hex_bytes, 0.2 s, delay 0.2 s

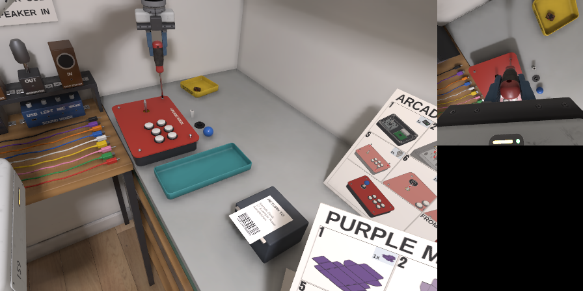R -176 331 866, 0 100 1, 97 0 25, 31. Base. Camera 554, 4 63 77, 100 -6 0

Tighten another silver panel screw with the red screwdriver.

804803800805802826CDA800800800
